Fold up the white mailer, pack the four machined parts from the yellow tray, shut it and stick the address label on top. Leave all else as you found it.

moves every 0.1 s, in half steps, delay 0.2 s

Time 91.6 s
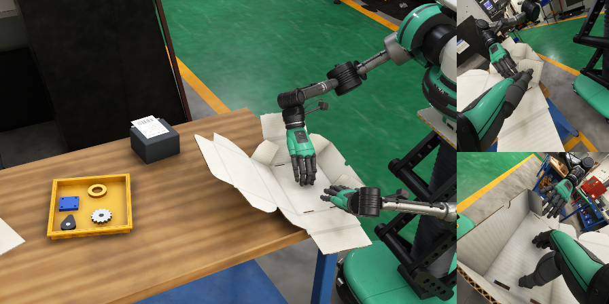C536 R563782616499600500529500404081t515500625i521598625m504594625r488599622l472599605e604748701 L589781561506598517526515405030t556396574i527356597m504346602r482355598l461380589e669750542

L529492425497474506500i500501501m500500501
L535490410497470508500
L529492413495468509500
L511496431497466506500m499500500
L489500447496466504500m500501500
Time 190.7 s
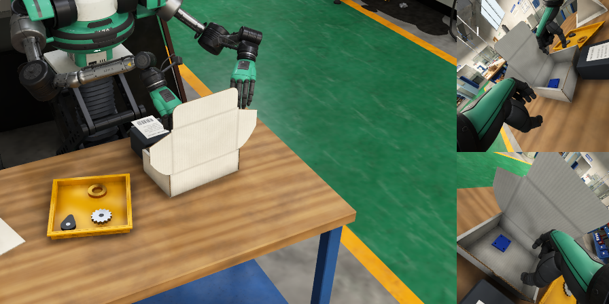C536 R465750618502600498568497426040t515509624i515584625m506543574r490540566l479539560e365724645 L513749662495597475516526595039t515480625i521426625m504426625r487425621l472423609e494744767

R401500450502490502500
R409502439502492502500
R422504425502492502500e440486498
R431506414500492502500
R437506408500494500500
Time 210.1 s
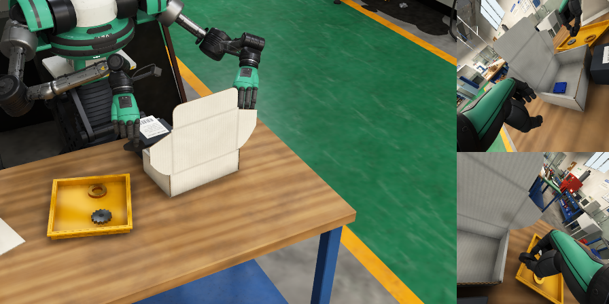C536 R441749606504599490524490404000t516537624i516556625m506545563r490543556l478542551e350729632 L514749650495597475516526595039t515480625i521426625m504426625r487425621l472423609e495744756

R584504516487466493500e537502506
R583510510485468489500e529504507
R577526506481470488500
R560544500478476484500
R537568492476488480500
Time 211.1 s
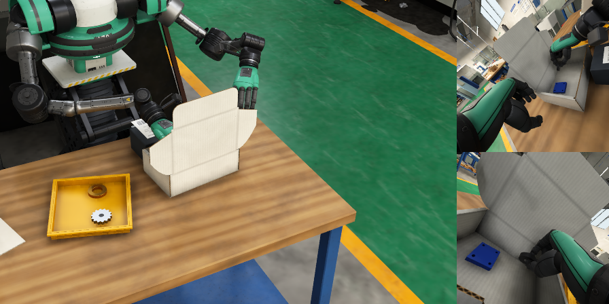C536 R473771607529587461554451431000t516537624i516556625m506545563r490543556l478542551e360739639 L514749650495597475516526595039t515480625i521426625m504426625r487425621l472423609e495744756

R500526496496500496500
R500518498
hold
R500504500500500500500
hold
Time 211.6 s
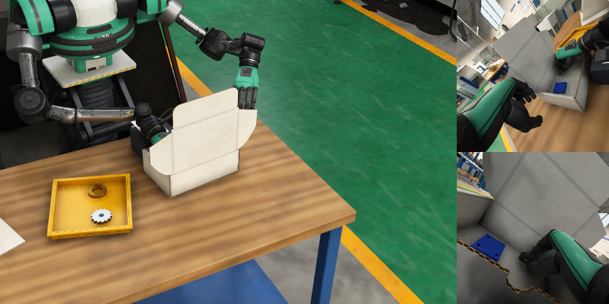C536 R474778606533584457552446434000t516537624i516556625m506545563r490543556l478542551e360743641 L514749650495597475516526595039t515480625i521426625m504426625r487425621l472423609e495744756

hold
R500500500500500500500
hold
hold
hold
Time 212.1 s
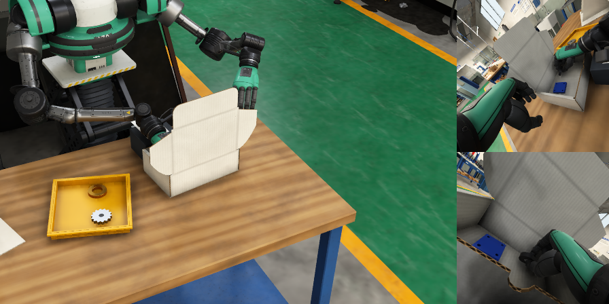C536 R474778606534584457551445434000t516537624i516556625m506545563r490543556l478542551e360744642 L514749650495597475516526595039t515480625i521426625m504426625r487425621l472423609e495744756

Rt502510497i502490496
Rt500502500i500498500
Rt500499500i500501500
Rt500499500i500501500
Rt500498499i500502499
Rt500498500
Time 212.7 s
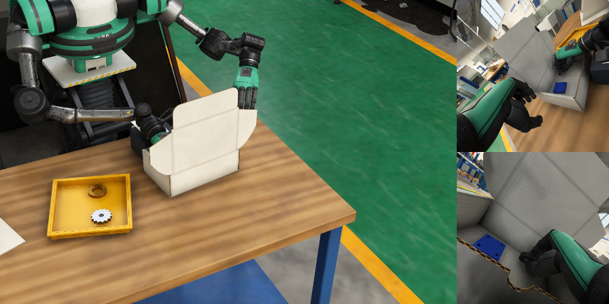C536 R474778606534584457551445434001t516536624i516558626m506545563r490543556l478542551e360744642 L514749650495597475516526595039t515480625i521426625m504426625r487425621l472423609e495744756

Rt500492500i499508500m500499503r500499502l500499502
Rt500485500i499513500m500499504r500499504l500499503
Rt499482500i499517500m500499508r500497505l501498506
Rt499478499i499518500m500499504r500499506l500499504
Rt499481499i499513500m500500506r500500504l500500503
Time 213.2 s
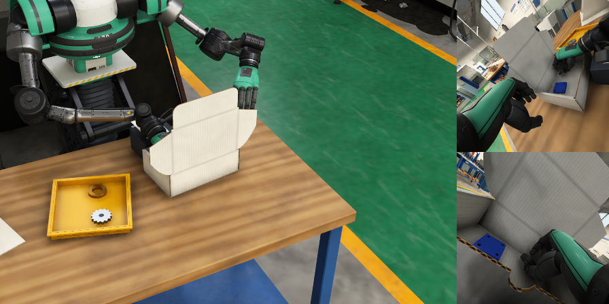C536 R474778606533584457552445434017t516524624i516568625m507544566r490541559l478541553e360744642 L514749650495597475516526595039t515480625i521426625m504426625r487425621l472423609e496744756

Rt499482499i500508500m500500505r500501503l500500502
Rt499484499r500500502
Rt499485499i500504500r500500502
Ri500506500l500500501
Rt498487500r500500501
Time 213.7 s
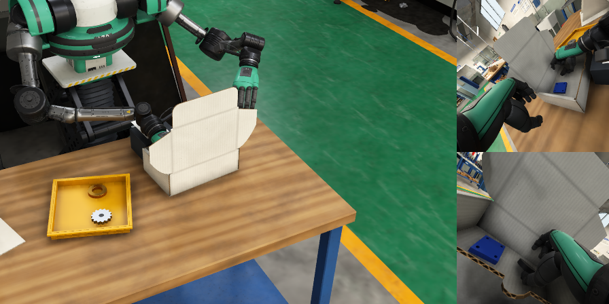C536 R474777607534584457551445434037t516510623i515580625m506544574r490541564l478540558e360743641 L514749650495597474516526595039t515480625i521426625m504426625r487425621l472423609e495744756

R498508496505500506500t498489500i500508500
R498510496515502513500t497489500i499509500l501499501
R496512498524502520500i499509500
R496512498526500521500t498489499i499504500
R496508498526500521500t500503501i500496500m500500499
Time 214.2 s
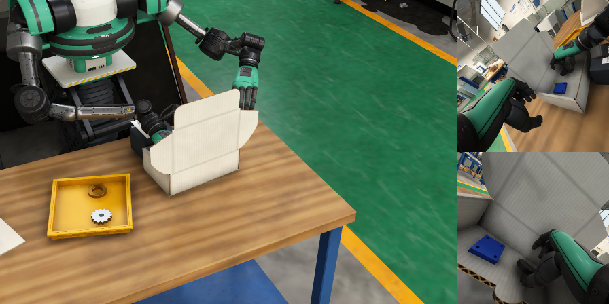C536 R474777607529588463554453430042t515506624i515583625m506544574r490541566l478539559e361742641 L514749650495597474516526595039t515480625i521426625m504426625r487425621l472423609e495744756

R496506500526500521500t501513500i501488499m500500497r500500497l500500498
R498502502524500520500t501521500i501482498l501500497
R500496504524500520500t501503500i500505500m500500501r500500501l500500501
R500492502522500518500t500495500r500500502l500500502e526474495
R500488502515500511500l500500502
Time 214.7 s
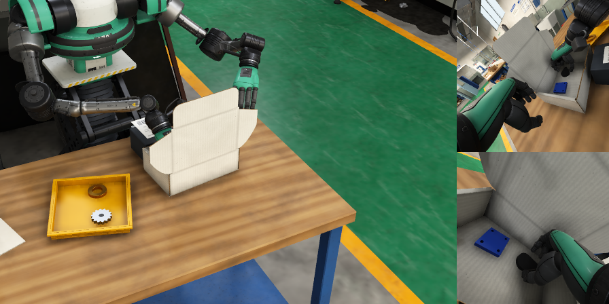C536 R473779608511598485560481422025t515517624i516570624m507544572r490540563l479539557e366738639 L514749650495597475516526595039t515480625i521426625m504426625r487425621l472423609e496744756

R500486500507500505500r500500501
R500484500504500504500
R498470502
R495440511502500502500
R492414519
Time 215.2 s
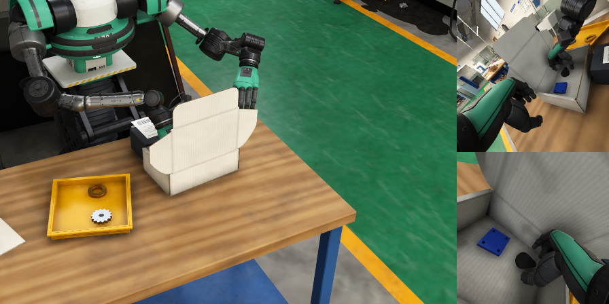C536 R472775609503600496561495421040t515509624i515584625m506544574r490540566l479539560e370733639 L514749650495597475516526595039t515480625i521426625m504426625r487425621l472423609e496744756

R490404523502498502500
R478412518502494502500e488466481
R450436507502488502500
R423462496502480502500
R406482489502476504500
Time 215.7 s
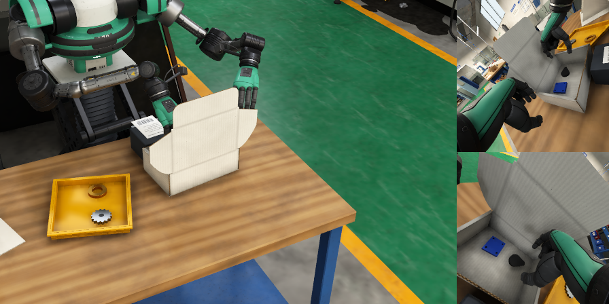C536 R470755613503600497562496422040t515509624i515584625m506544574r490540566l479539560e369726635 L514749650495597475516526595039t515480625i521426625m504426625r487425621l472423609e496744756

R402496486502474504500
R402502482504472504500
R405504473504472502500
R410506461502474502500e404486506
R415510450502474502500
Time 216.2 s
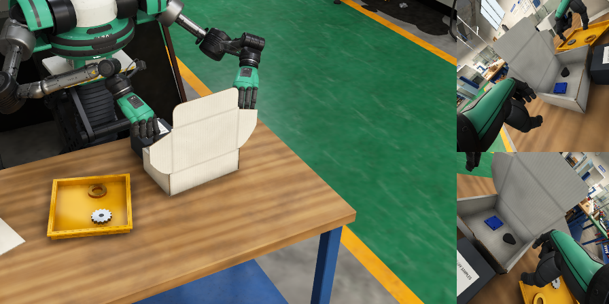C536 R443750610501600499579499439040t515509624i515584625m506544574r490540566l479539560e345726631 L514749650495597475516526595039t515480625i521426625m504426625r487425621l472423609e496744756

R418510444500474500500
R422514441500474500500
R424516441500474500500
R435532448500478500500
R456560466500486500500
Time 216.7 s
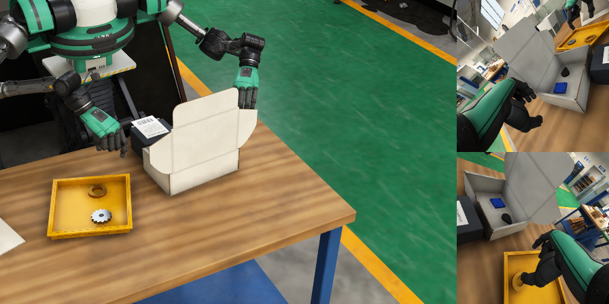C536 R421753596500600500592500460040t515509624i515584625m506544574r490540566l479539560e323723634 L514749650495597475516526595039t515480625i521426625m504426625r487425621l472423609e495744756

R478570484
R494542497
R500512500
R500500500500500500500
hold
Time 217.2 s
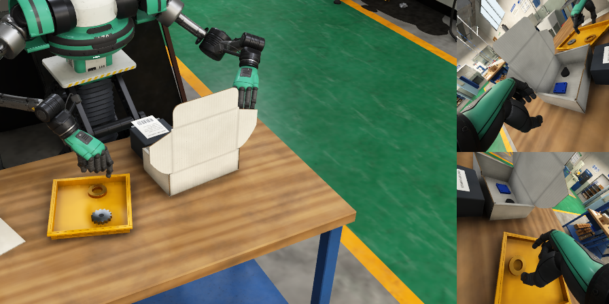C536 R413765590500600500595500468040t515509624i515584625m506544574r490540566l479539560e317724637 L514749650495597475516526595039t515480625i521426625m504426625r487425621l472423609e495744756

hold
R500522500t500496500i500504500
R498544498t500494500i500506500
R498556498
R500554498
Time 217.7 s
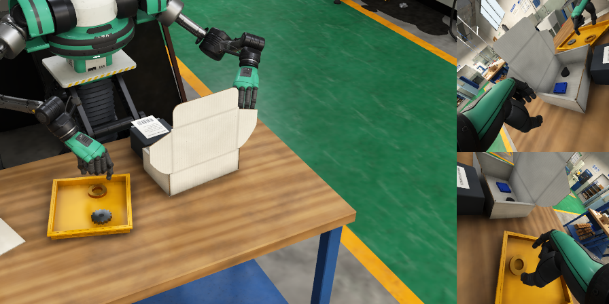C536 R413767589500600500595500469041t515509624i515585625m506544574r490540566l479539560e317725637 L514749650495597475516526595039t515480625i521426625m504426625r487425621l472423609e495744756

R500542498e500506502
R500530500
R498522500
R498522502
R500512500
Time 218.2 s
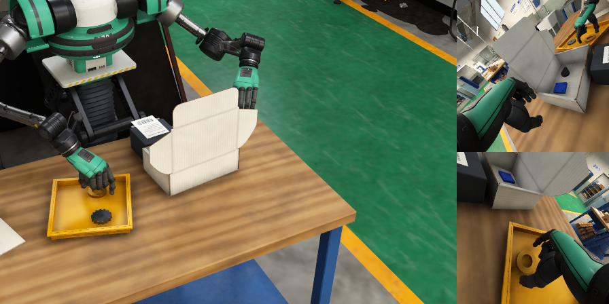C536 R413779589500600500595500469049t515503624i515590625m506544574r490540566l479539560e317728638 L514749650495597475516526595039t515480625i521426625m504426625r487425621l472423609e495744756

R500506500
hold
Rt500501500
Rt500503500i500497500
R500504500t500509500i500491500
R500502500t500513500i500487500
Rt500513500i500487500
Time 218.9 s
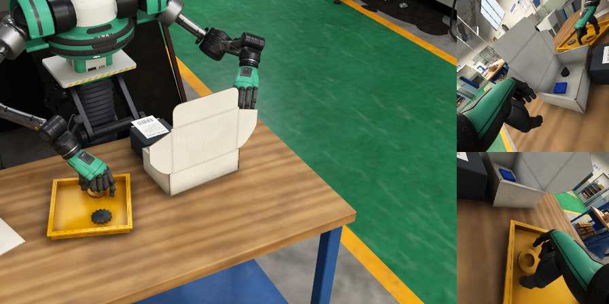C536 R413781589500600500595500469049t515502624i515590625m506544574r490540566l479539560e318729638 L514749650495597475516526595039t515480625i521426625m504426625r487425621l472423609e495744756

Rt500512500i500488500
Rt500502500i500498500
Rt501507499i501494499m500500498r500500498l500500498
Rt501513499i502488498m500500497r500500497
R500500502t501515499i502486498m500500497l501500497
R500490502t501518497i502483497m500500497r500500497
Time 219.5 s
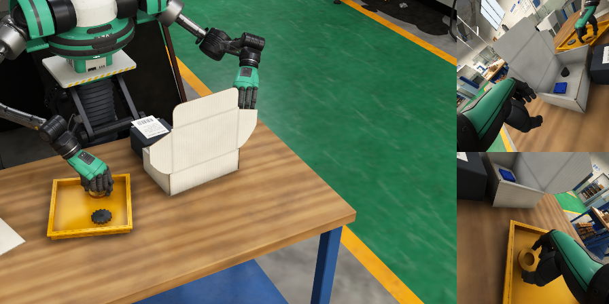C536 R413781589500600500595500468032t515513624i515577625m506544573r490540565l479539559e318729638 L514749650495597475516526595039t515480625i521426625m504426625r487425621l472423609e495744756

R500474500t501519497i501482497m500500497r500500497l501501497
R500436500m500500497
R500404502m500500497r500500497l500500498
R505390506500498500500m500500497r500500497l500500498
R516396515500492500500
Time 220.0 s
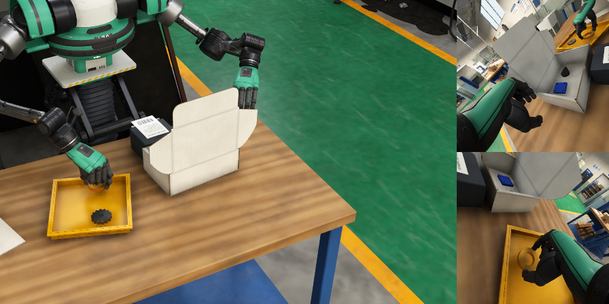C536 R413772589500600500595500468030t515515624i515577625m507544568r490540561l479540555e317727637 L514749650495597475516526595039t515480625i521426625m504426625r487425621l472423609e496744756

R542426536500482500500m500500497r500501497l500501498
R568458556500474500500
R581478566500470502500
R583484570500468500500m500501498r499501499l500501499e567504483
R585488568502468500500e571500485
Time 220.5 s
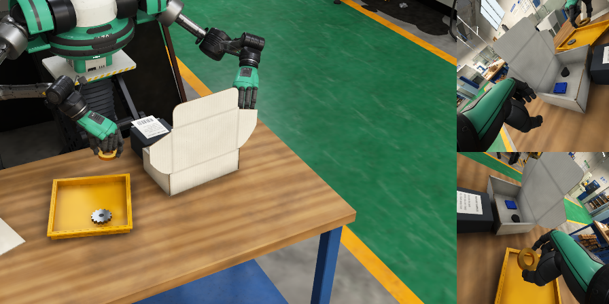C536 R423753598500600500598500483030t515515624i515577625m507544564r491541557l479540552e323723634 L514749650495597475516526595039t515480625i521426625m504426625r487425621l472423609e496744756

R587490564500468500500
R592492557500470498500r500502499
R596494551500474498500
R597498547500476500500
R599500544500476500500
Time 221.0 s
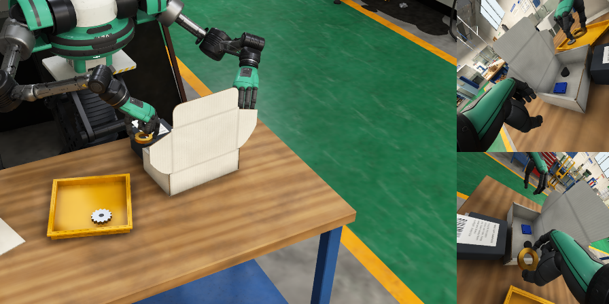C536 R447750615500600500599500512031t515515624i515577625m507545563r490542556l478541551e344724630 L514749650495597475516526595039t515480625i521426625m504426625r487425621l472423609e495744756

R599498544500476498500
R597500545500476498500
R593510545500476498500
R585528542500478498500
R551562529498486498500
